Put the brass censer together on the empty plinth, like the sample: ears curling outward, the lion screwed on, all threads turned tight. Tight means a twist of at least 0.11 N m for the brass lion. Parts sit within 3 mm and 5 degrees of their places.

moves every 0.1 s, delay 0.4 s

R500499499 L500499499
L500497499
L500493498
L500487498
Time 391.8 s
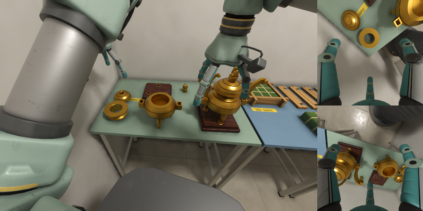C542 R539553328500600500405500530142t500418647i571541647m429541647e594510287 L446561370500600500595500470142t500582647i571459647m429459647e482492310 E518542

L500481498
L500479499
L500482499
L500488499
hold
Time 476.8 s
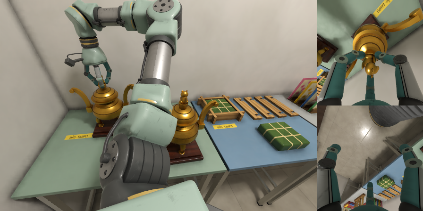C537 R604556250500600500471500596142t500418647i571541647m429541647e601513181 L436563377500600500402500521027t500521646i519489646m481490646e503505356 E574537

hold
L499499498500498499500t500496499i495503498m506502498
L499498498500495499500t500499500i499500500m500501500
L499498498500490500500t500501500i501499500m499499500
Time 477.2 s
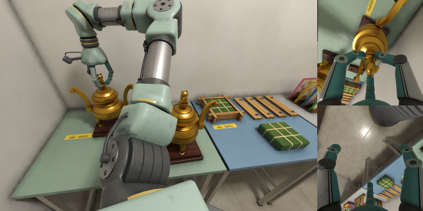C537 R604555250500600500471500596142t500418647i571541647m429541647e601513181 L436563377500600500411500545027t500521646i519489646m481490646e502505356 E574537

L499498498500482500500t500503500i502499500m498499500
L499498498500464500500t500504500i503498500m497498500
L500498498500446500500
L499498499500433500500
L500499499500429500500t500502500i502499500m498499500
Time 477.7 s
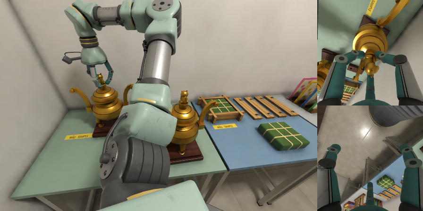C537 R604555250500600500471500596142t500418647i571541647m429541647e601513181 L436563377500600500409500542030t500523646i520489646m480489646e502505356 E574537

L499499499500428500500m499499500
L499499499500427500500m499499500
L499498499500427500500t500501500
L499498499501427500500
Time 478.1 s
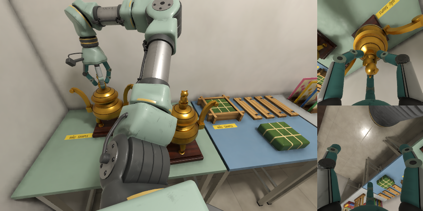C537 R604555250500600500471500596142t500418647i571541647m429541647e601513181 L436563377500600500400500491037t500526646i523487646m477487646e502504356 E574537

L500498499501427500500
L500499499500427500500
L500499499500427500500m500499500
L499499498500427500500
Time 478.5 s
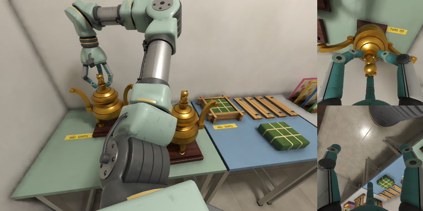C537 R604555250500600500471500596142t500418647i571541647m429541647e601513181 L436563377500600500431500427040t500528646i524486646m476487647e502504356 E574537

L499499498500427500500
L499498498500427500500
L499498499500427500500
L499498499500427500500
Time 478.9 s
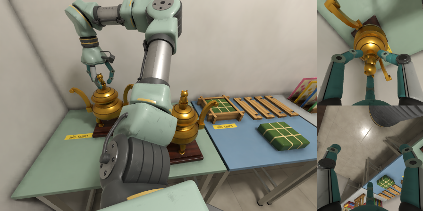C537 R604555250500600500471500596142t500418647i571541647m429541647e601513181 L436563377500600500508500400040t500528646i524486646m476486647e502504356 E574537

L499499499501427500500
L499499498501427500500
L499499498501427500500
L499498499500427500500
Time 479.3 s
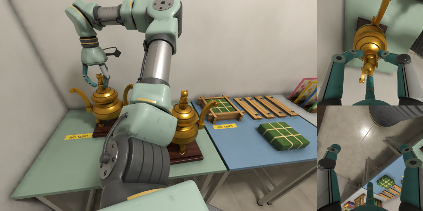C537 R604555250500600500471500596142t500418647i571541647m429541647e601513181 L436563377500600500579500439040t500528646i524486646m476486647e502504356 E574537

L499498499500427500500
L499499499500427500500
L500499499500427500500
L500499499500430500500
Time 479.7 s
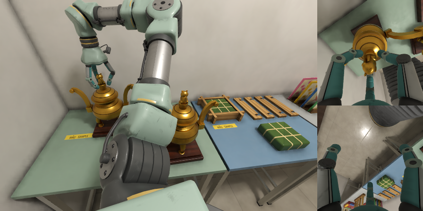C537 R604555250500600500471500596142t500418647i571541647m429541647e601513181 L436563377500600500598500518040t500528646i524486646m476486647e503504355 E574537

L500498499500450500500
L499498498501472500500
hold
L499499498
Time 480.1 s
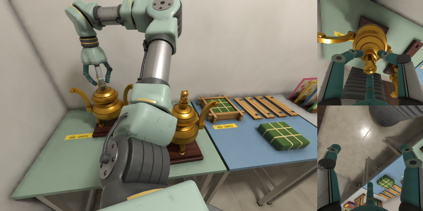C537 R604555250500600500471500596142t500418647i571541647m429541647e601513181 L436563377500600500544500590040t500528646i524486646m476486647e502504356 E574537

hold
hold
L499499499500502500500t500495500i497502500m504503500
L499499499500504500500
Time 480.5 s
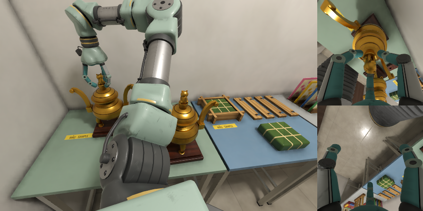C537 R604555250500600500471500596142t500418647i571541647m429541647e601513181 L436563377500600500501500600040t500528646i524486646m476486647e502504355 E574537

L499498499500507500500t500495500i497502500m504503500
L499499499500512500500t500497500i497502500m503502500
L499499499500531500500t500495498i494503498m506504497
L499500498500552500500t500490496i488507495m512507494
L499500498500568500500t500492497i490505496m511505495
